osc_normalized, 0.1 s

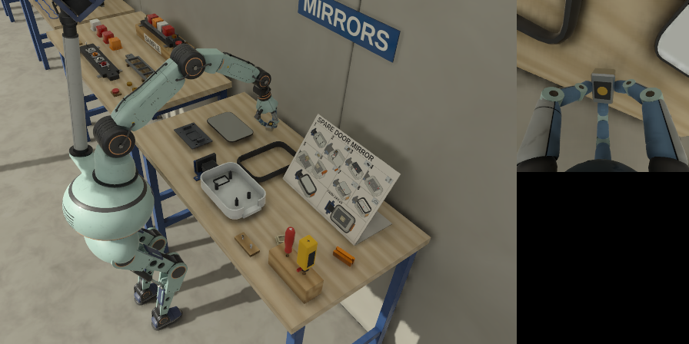R 660 -57 66, 27 -5 -96, 9 100 -2, 31, tips 0 -24 147, 22 13 147, -17 10 146. Base. Camera -457 -1350 1241, 48 59 -65, 79 -61 2

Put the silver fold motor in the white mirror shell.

[-0.099, -0.033, 0.030, 0.069, -0.036, -0.224, 0.77, 0.000, 0.000, 0.000, 0.000, 0.000, 0.000, 0.000, 0.000, 0.000, 0.000, 0.000, 0.000]
